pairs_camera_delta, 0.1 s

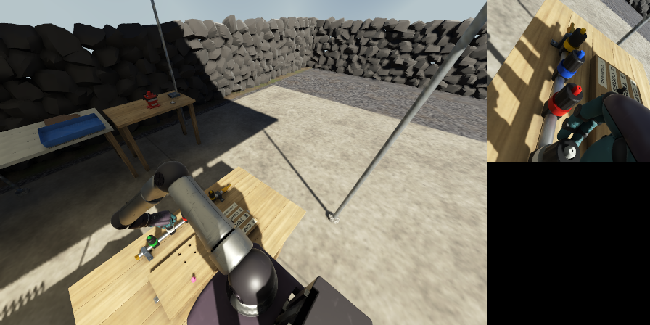R -397 322 849, 1 73 69, 82 -40 41, 25, tips 14 26 124, 24 65 125, 5 66 125, -10 43 56, -22 41 51. Base. Camera 886, 0 -74 -68

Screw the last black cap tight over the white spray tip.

position x=+1 y=+3 z=+1 rotation rx=+0.5 ry=+25.2 rz=+23.6 grip=-15 thumb thumb_x=+6 thumb_y=+30 thumb_z=-11 index index_x=-3 index_y=-15 index_z=-5 middle middle_x=+0 middle_y=-15 middle_z=-6 ring ring_x=+0 ring_y=+0 ring_z=+0 little little_x=+0 little_y=+0 little_z=+0 | base forward=+0 left=+0 turn_left=+0.0
